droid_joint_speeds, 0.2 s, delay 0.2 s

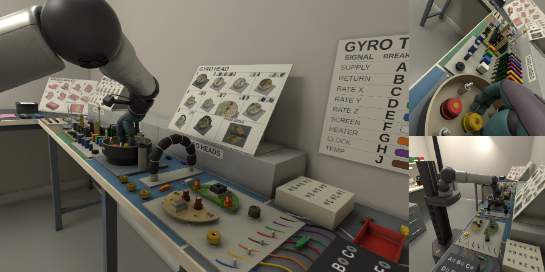R joints 44 68 77 92 -38 50 -59, 551 124 863, 6 2 -100, 6 100 2, 35, tips 15 21 124, 23 71 126, 6 72 125, -10 41 65, -21 40 58. Torso joints 603. Base. Camera 165 -587 1081, 72 66 -21, 68 -73 7

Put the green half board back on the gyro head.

[0.23, -0.37, 0.17, 0.04, 0.23, 0.02, 0.36, 0.61, 0.001, -0.006, 0.000, 0.000, 0.010, 0.000, 0.000, 0.005, 0.000, 0.000, 0.002, 0.005, 0.000, 0.000, 0.000, 0.000, 0.000, 0.000, 0.00]
